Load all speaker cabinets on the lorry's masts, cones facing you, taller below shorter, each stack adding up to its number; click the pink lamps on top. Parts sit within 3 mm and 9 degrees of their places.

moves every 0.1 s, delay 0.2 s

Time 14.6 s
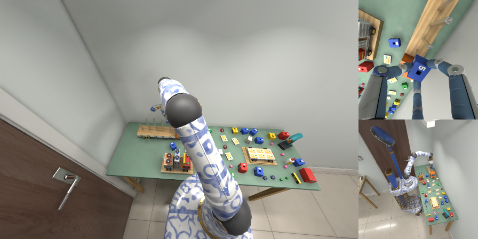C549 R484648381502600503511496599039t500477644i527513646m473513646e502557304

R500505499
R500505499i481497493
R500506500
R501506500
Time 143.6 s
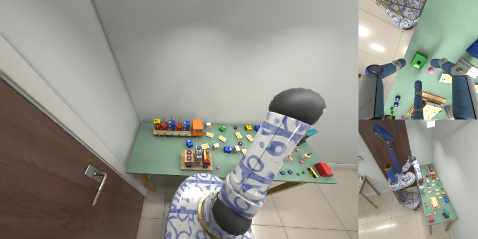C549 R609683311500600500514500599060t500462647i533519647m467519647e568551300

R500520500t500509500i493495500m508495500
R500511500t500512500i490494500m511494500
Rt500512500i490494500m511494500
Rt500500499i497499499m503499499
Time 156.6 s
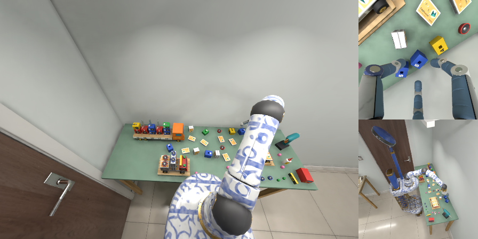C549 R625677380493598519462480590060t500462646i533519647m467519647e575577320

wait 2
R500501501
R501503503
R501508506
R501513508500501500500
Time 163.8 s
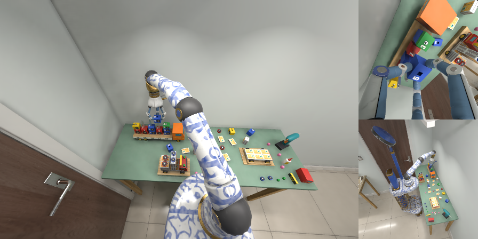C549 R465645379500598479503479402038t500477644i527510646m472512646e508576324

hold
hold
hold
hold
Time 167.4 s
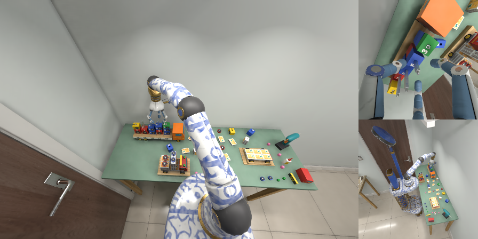C549 R466650379498598480500480402058t500463647i532519646m467519647e510574324

R561496491501531501500
R565499492501533501500
R565500492501533501500
R566500493501533501500e524477475
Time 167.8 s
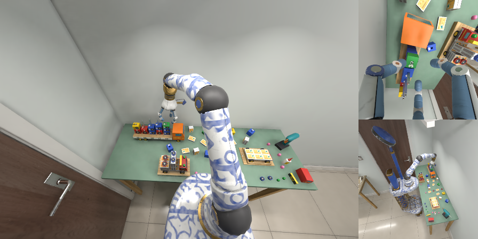C549 R487645375490598484465482408058t500463647i532519646m468519647e525558315

R566499494502533500500
R565499495502532500500
R565500496501532500500
R565500498501532499500
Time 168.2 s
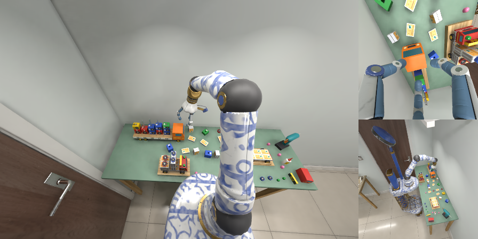C549 R514645372482598494426483435058t500463647i532519646m468519647e536547304

R565500499502532499500
R566499500502533498500
R566500501502533498500
R565500503501533498500
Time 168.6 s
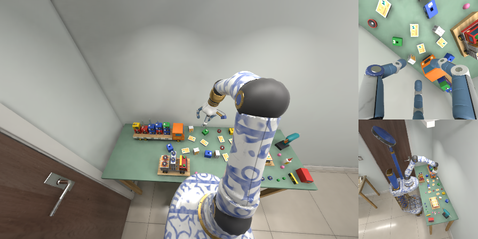C549 R538645371482598503406484470058t500463647i532519646m468519647e544543298

R564500503501533498500
R565499505502533498500
R565500506502532498500e510509512
R565500507501532498500
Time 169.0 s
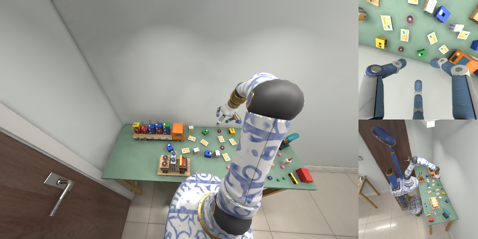C549 R570645372489598514404486524058t500463647i532519646m468519647e550544297

R564500509500532497500
R565502510500533497500
R565507511501533497500
R566520513501533497500
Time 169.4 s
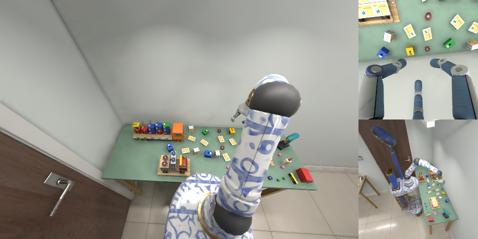C549 R598645375499598518426488566058t500463647i532519646m468519647e555549304

R564533514500532497500
R558546514500529497500
R547553512500524497500
R531551509501515498500
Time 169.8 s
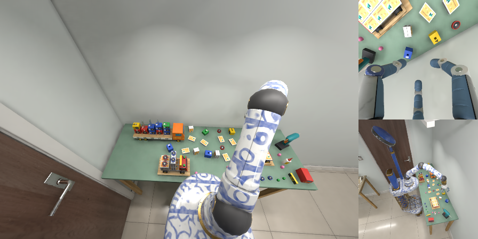C549 R626653380511598515465490593058t500463647i532519646m468519647e565564316

R516544505501508499500
R504529502
R500516501
hold
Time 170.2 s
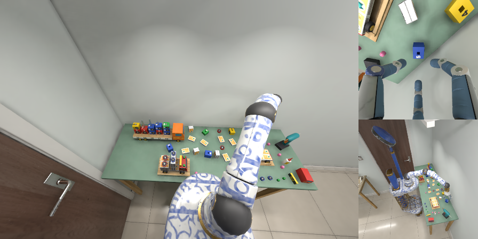C549 R641673383516598511489491599058t500463647i532519646m468519647e575583324

hold
hold
hold
hold
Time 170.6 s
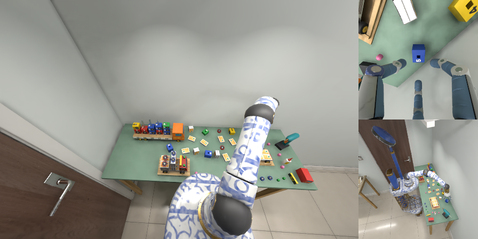C549 R641677383516598511490490599058t500463647i532519646m468519647e575585325

R500503500
R500507500
R499517500
R499525500e500514506
R499530500
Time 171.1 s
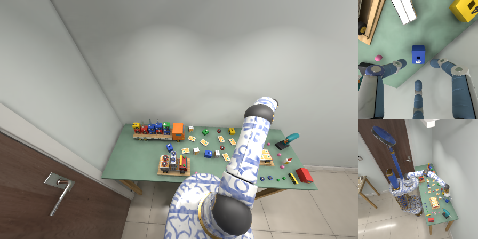C549 R641679383517598511490490599058t500463647i532519646m468519647e575586325

R500529500t500503500i498499500m502498500
R500520500t500508500i493496500m507496500
R500510500t500512500i490494500m510494500
R500504500t500511500i490494500m510494500
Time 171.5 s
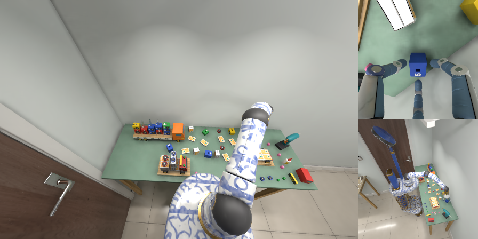C549 R641692383516598511489491599055t500465647i531518646m469518647e576593328

R500501500t500503499i497498499m504498499
Rt500505497i492495496m508495496
Rt500510495i486491493m514492493
Rt500512495i485491493m514492493
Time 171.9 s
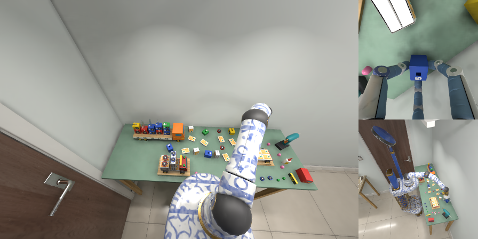C549 R641693383516598511490490599040t500473647i525515647m476514647e577594328

R500499499i487491494m511493495
R499498497i487490494m510494496
R497498494
R494499491i488489494
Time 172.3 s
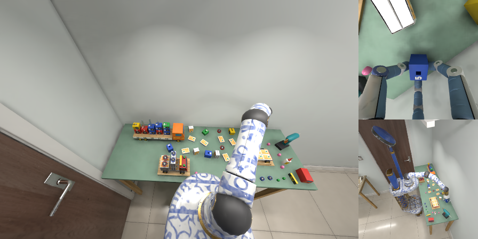C549 R641693383517598511489490599035t500474646i523515645m480511645e577594328

R494500489
R494500489
R496500492
R498501495t500509497i491491496m506496498
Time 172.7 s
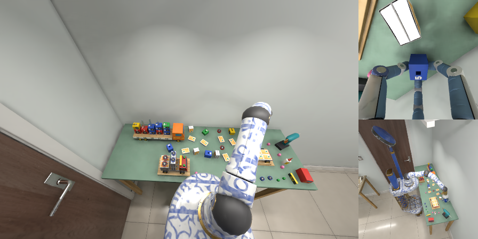C549 R639693379517598512489490599035t500474646i523514645m480511645e575590327

Rt500503499i497497499m502499499
Rt500499500i501500500m499500500
Rt500499500i501501500m499500500
Rt500498500i501501500m499501500
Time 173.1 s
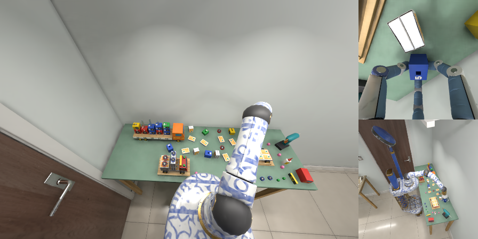C549 R638693378517598512489490599036t500473646i524514646m479512645e575588327

Rt500498500i502501500m498501500
Rt500494500i505502500m494504500
Rt500490500i509505500m489507501
Ri508504500m489506501
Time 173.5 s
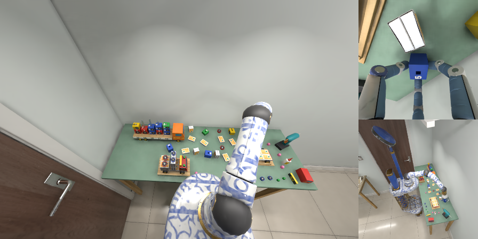C549 R638693378516598511489490599041t500470646i526516646m478513645e575588327

Rt500494501i505502501m492504501
hold
Ri501500500
Rm499501500
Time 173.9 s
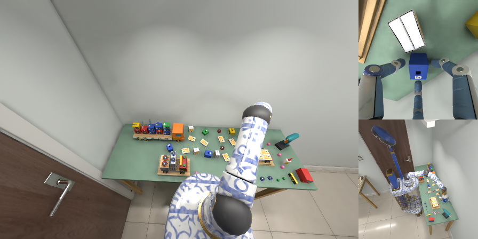C549 R638693378516598511489490599063t500460647i534520647m466519646e575588327

R500499500
R500497500
R500495500
R500492500
R500489500
R499487500
